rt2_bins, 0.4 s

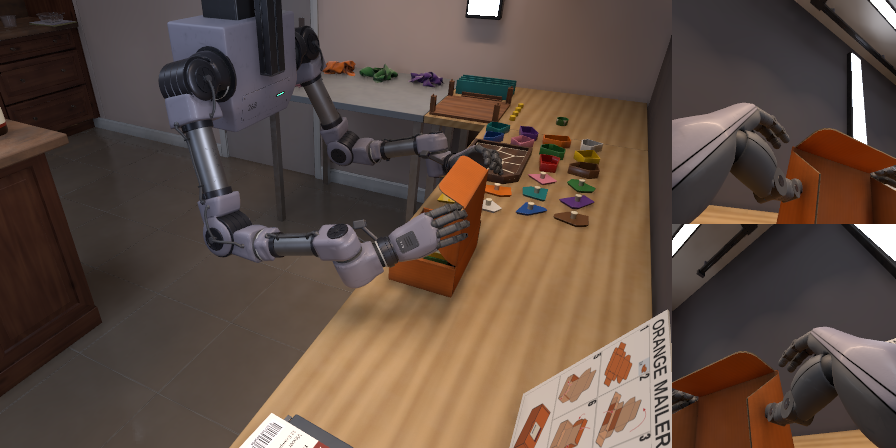R 624 -125 1027, 43 90 -10, 62 -21 76, 55, tips 14 11 125, 23 80 125, 5 82 126, -14 83 122, -34 76 109. L 618 135 1026, 47 -88 -10, -61 -24 -76, 53, tips 14 -12 124, 23 -80 125, 5 -81 125, -14 -79 121, -35 -80 110. Base. Camera 851 -1022 1551, -42 75 -51, 88 48 0

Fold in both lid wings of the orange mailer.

0 134 132 114 159 211 182 146 128 133 128 128 123 128 128 123 128 128 123 128 129 123 128 134 125 114 95 211 75 151 128 124 129 128 133 128 128 133 128 128 133 128 129 132 128 128 128 128
